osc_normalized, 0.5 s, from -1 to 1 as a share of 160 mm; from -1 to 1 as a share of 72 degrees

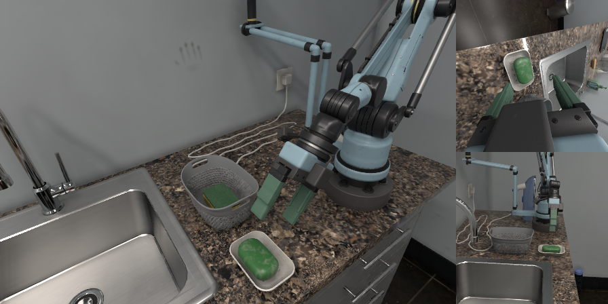R 304 32 124, 61 0 -79, 79 0 61, 84. Camera 534 279 461, -42 -74 -52, -85 53 -7

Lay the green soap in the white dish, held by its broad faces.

[-0.003, 0.000, 0.007, 0.000, 0.000, 0.000, -1.00]
